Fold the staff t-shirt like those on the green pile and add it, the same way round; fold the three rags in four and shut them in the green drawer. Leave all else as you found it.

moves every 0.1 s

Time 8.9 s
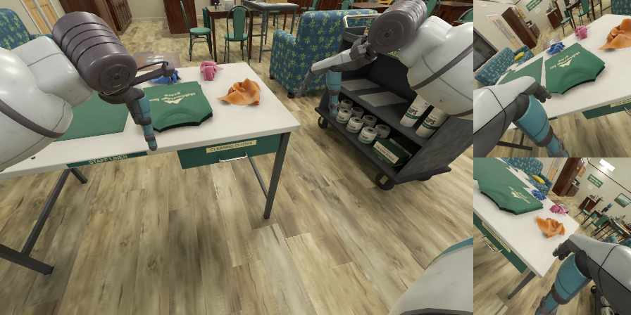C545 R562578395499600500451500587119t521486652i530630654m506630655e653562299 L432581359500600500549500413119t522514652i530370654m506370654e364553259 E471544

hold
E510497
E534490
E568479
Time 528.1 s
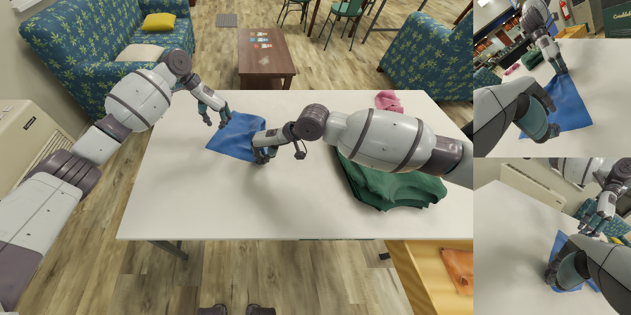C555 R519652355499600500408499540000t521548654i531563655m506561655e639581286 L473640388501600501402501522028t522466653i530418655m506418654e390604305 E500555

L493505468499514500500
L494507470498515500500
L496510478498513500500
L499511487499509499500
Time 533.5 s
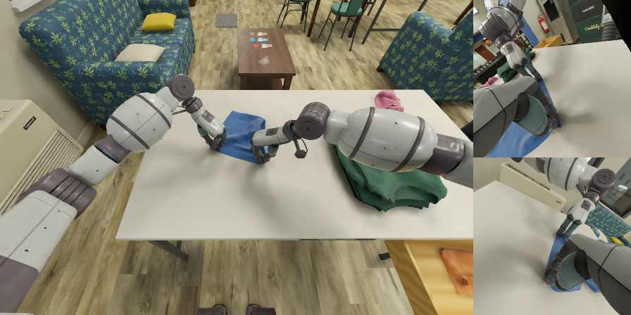C555 R519650355499600500408499540000t521548654i531563655m506561655e639580286 L472653371502600499409502541000t519454653i530441654m506439654e387611297 E500555

R500485502 L500482503
R500486502 L500483502
R500488502 L500485502
R500491502 L500489501
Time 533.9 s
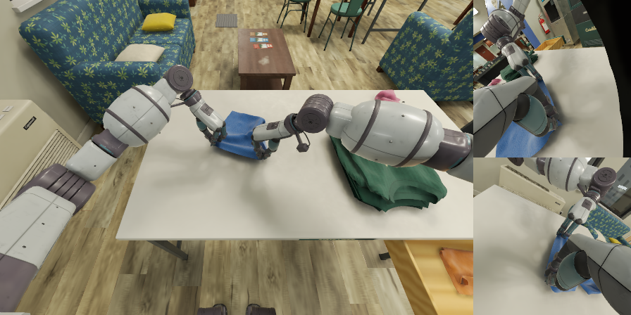C555 R519644356499600500408499540000t521548654i531563655m506561655e640578287 L472646373502600499409502541000t519454653i530441654m506439654e387609299 E500555

R500493501500501500500 L500492501
L500496501
R500499500
hold
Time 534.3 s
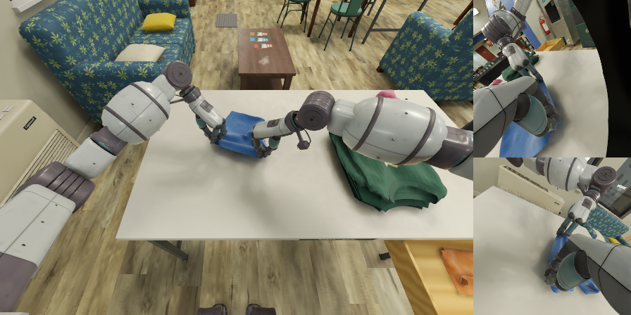C555 R519642357499600500409499541000t521548654i531563655m506561655e640577287 L472644373502600499409502541000t519454653i530441654m506439654e387608300 E500555

hold
R500492503500498500500 L500491500500498500500
R501483506500496500500 L500481500500496500500
R502474509500495500500 L499471500500494500500
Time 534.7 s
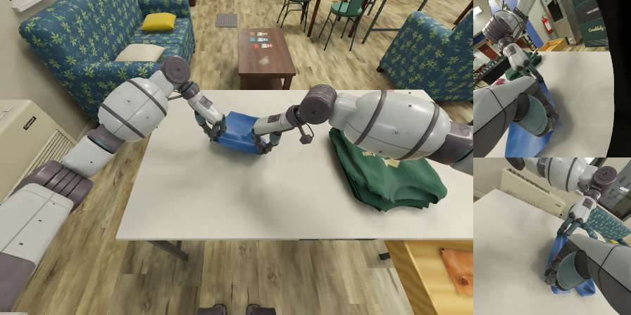C555 R520637358499600500407499537000t521548654i531563655m506561655e640576287 L472638373502600499407502537000t519454653i530441654m506439654e386607300 E500555

R502469510500494501500 L499467499499493500500
R502465509500493501500e500484508 L498463500500493499500
R501464507500492501500 L498462499500493499500
R501464504500492500500 L498462498500492500500
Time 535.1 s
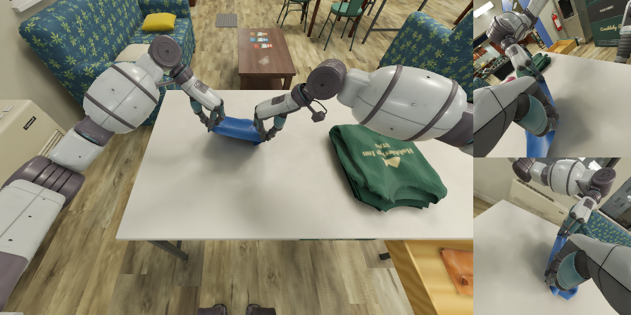C555 R520622362498600501404498527000t521548654i531562655m506561655e640570291 L472622373502600499404503527000t519454653i530441654m506439654e383603301 E500555

R500464501500493500500 L499462496500492500500
R500464500500493500500 L499464491499493500500
R500465499500493500500 L498465487499493500500
R500466498500493500500e498485507 L497466485500493500500e486488498
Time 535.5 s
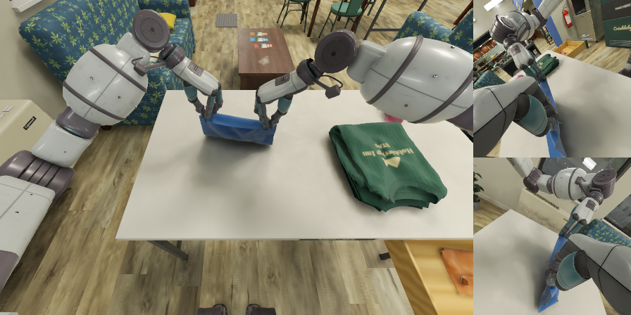C555 R520607361497600501401497516000t521548654i531562655m506561655e639565293 L471606369502600500401502516000t519454653i530441654m506439654e379599302 E500555

R500466497499493500500e498484507 L498467482500493500500
R501467496499494499500 L499467481500494500500
R500469493500495499500 L500468480500495499500
R500473490500495500500 L500472481499495499500
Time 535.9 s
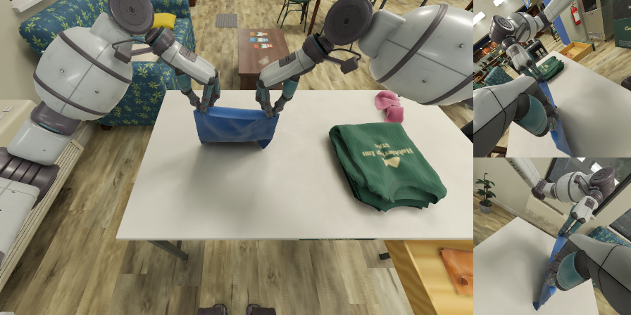C555 R520593359498600501400498507000t521548654i531562655m506561655e638559296 L471593360502600500400502507000t519454653i530441654m506439654e374594301 E500555

R500476489499496500500 L500477482499496500500
R500483490499497500500 L500483486499497500500
R500489493 L500489490
R500495497500499500500 L500496495
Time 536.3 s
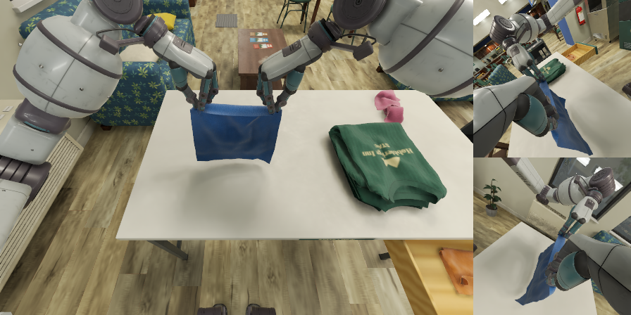C555 R520586355498600500400498504000t520548654i531562655m506561655e639557296 L471586355503600500400503503000t519454653i530441654m506439654e372592300 E500555

L500499499500500500500
hold
hold
hold
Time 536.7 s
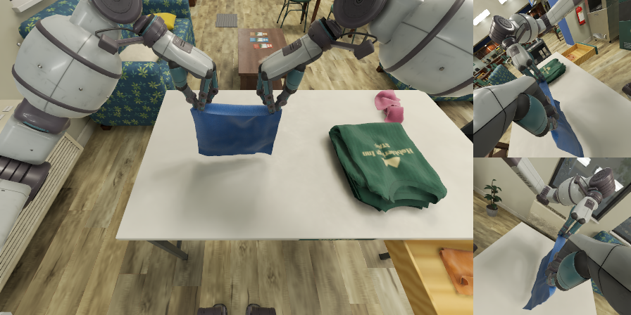C555 R520586355498600500400498503000t520548654i531562655m506561655e639557296 L471586355503600500400503503000t519454653i530441654m506439654e371592300 E500555

hold
hold
hold
hold
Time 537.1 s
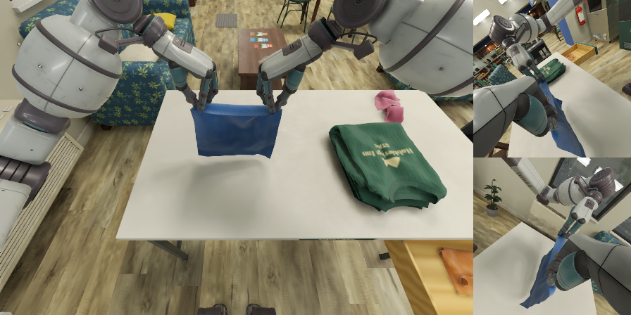C555 R520586355498600500400498503000t520548654i531562655m506561655e639557296 L471586355503600500400503503000t519454653i530441654m506439654e371592300 E500555

hold
hold
hold
hold
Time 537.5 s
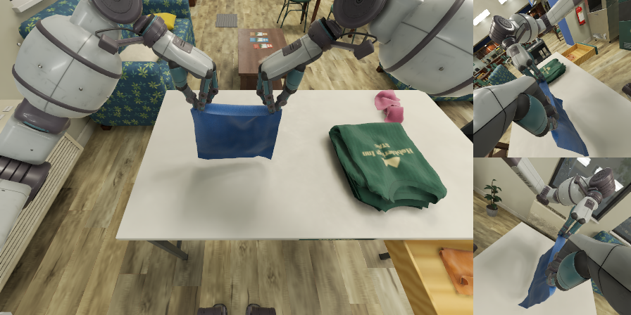C555 R520586355498600500400498503000t520548654i531562655m506561655e639557296 L471586355503600500400503503000t519454653i530441654m506439654e371592300 E500555

hold
hold
hold
hold
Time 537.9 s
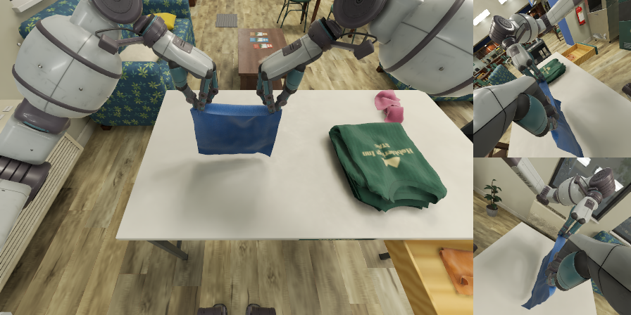C555 R520586355498600500400498503000t520548654i531562655m506561655e639557296 L471586355503600500400503503000t519454653i530441654m506439654e371592300 E500555

hold
hold
hold
hold
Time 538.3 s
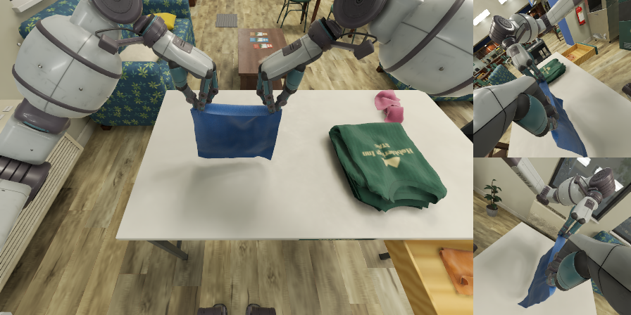C555 R520586355498600500400498503000t520548654i531562655m506561655e639557296 L471586355503600500400503503000t519454653i530441654m506439654e371592300 E500555

hold
hold
hold
hold
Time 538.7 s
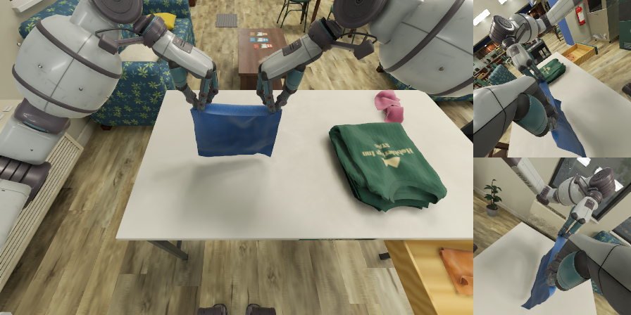C555 R520586355498600500400498503000t520548654i531562655m506561655e639557296 L471586355503600500400503503000t519454653i530441654m506439654e371592300 E500555

hold
hold
hold
hold
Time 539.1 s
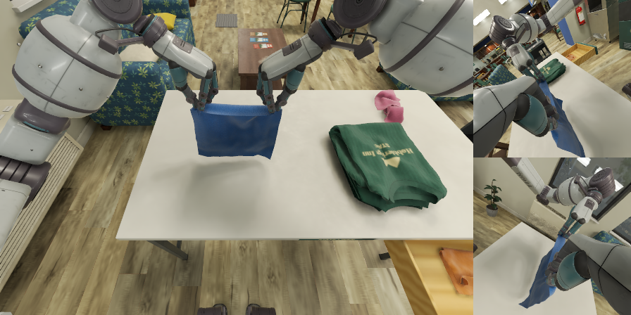C555 R520586355498600500400498503000t520548654i531562655m506561655e639557296 L471586355503600500400503503000t519454653i530441654m506439654e371592300 E500555

hold
hold
hold
hold
